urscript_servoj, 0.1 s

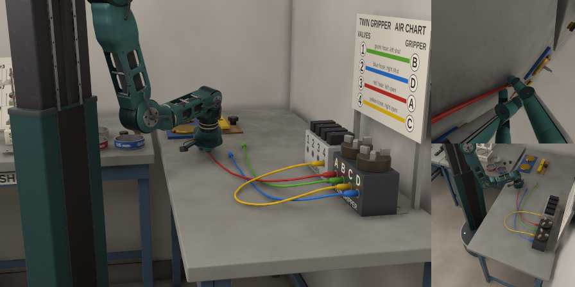R joints -73 7 91 9 -90 -47, 112 448 10, -40 69 -61, -30 52 80, 31, tips 0 35 135, 16 9 161, -15 9 161. Torso joints 722. Base. Camera 909 -1158 526, -41 87 -27, 90 43 -1
servoj([-1.2658, 0.1247, 1.5963, 0.1631, -1.5690, -0.8157])
rq_move(202)
set_thumb([0.000, 0.035, 0.135])
set_index([0.016, 0.009, 0.161])
set_middle([-0.015, 0.009, 0.161])
set_torso([0.722])
set_base([0.000, 0.000, 0.0000])

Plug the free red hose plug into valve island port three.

rq_move(192)
set_thumb([0.000, 0.036, 0.135])
set_index([0.017, 0.010, 0.160])
set_middle([-0.019, 0.011, 0.162])
set_base([0.000, 0.000, 0.0003])
